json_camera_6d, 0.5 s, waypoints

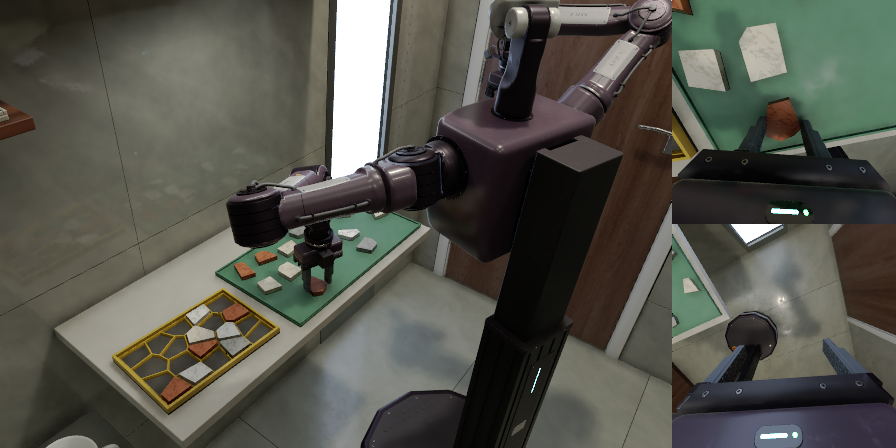R 468 -316 1550, -4 83 56, 82 -29 48, 110. L -45 144 1348, -3 83 56, 84 -29 47, 49. Base. Camera 908, 3 -83 -56
{"right": {"position": [0.468, -0.316, 1.550], "rotation": [-0.565, -0.479, 0.672, 0.825, -0.293, 0.484], "gripper": 0.110}, "left": {"position": [-0.045, 0.144, 1.348], "rotation": [-0.549, -0.485, 0.681, 0.835, -0.285, 0.470], "gripper": 0.049}, "base": [0.000, 0.000, 0.000]}

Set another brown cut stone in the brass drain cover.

{"right": {"position": [0.468, -0.316, 1.550], "rotation": [-0.564, -0.480, 0.672, 0.825, -0.293, 0.484], "gripper": 0.110}, "left": {"position": [-0.054, 0.128, 1.325], "rotation": [-0.548, -0.488, 0.679, 0.836, -0.285, 0.470], "gripper": 0.041}, "base": [0.000, 0.000, 0.000]}
